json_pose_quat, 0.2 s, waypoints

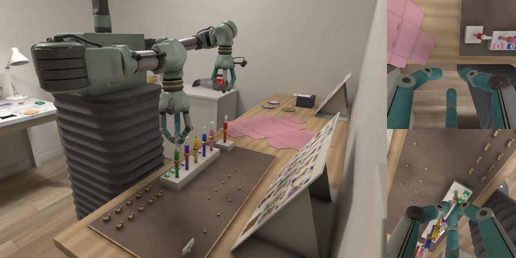R 434 -97 986, 7 0 -100, -100 -1 -7, 1, tips 0 -11 146, 6 5 145, -5 5 145. L 364 349 1058, 0 0 -100, 50 -86 0, 35, tips 0 26 147, 22 -13 146, -22 -13 146. Base. Camera 846 -640 1274, -51 78 -35, 84 54 0
{"right": {"position": [0.434, -0.097, 0.986], "rotation": [0.023, -0.709, 0.704, -0.024], "gripper": 0.001, "thumb": [0.000, -0.011, 0.146], "index": [0.006, 0.005, 0.145], "middle": [-0.005, 0.005, 0.145]}, "left": {"position": [0.364, 0.349, 1.058], "rotation": [0.002, 0.965, 0.261, 0.000], "gripper": 0.035, "thumb": [0.000, 0.026, 0.147], "index": [0.022, -0.013, 0.146], "middle": [-0.022, -0.013, 0.146]}, "base": [0.000, 0.000, 0.000]}

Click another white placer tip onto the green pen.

{"right": {"position": [0.412, -0.081, 0.984], "rotation": [0.023, -0.709, 0.704, -0.023], "gripper": 0.015, "thumb": [0.000, 0.010, 0.133], "index": [-0.015, -0.009, 0.128], "middle": [0.017, -0.009, 0.127]}, "left": {"middle": [-0.022, -0.012, 0.147]}}
